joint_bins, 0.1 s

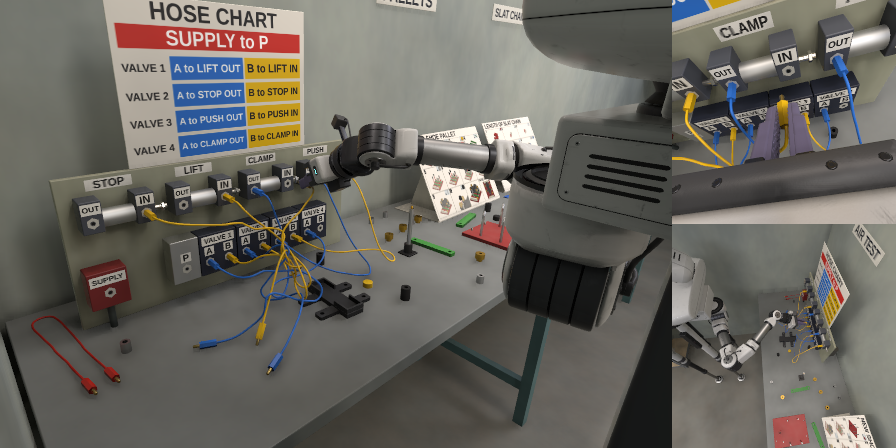R joints 78 93 -80 126 -131 59 62, 804 -94 251, 87 0 -50, 0 -100 -1, 11. Torso joints 611. Base. Camera 100 467 504, 69 -63 -36, -67 -74 2

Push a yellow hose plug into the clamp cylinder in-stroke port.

123 126 126 119 126 125 125 0 128 128 128 128
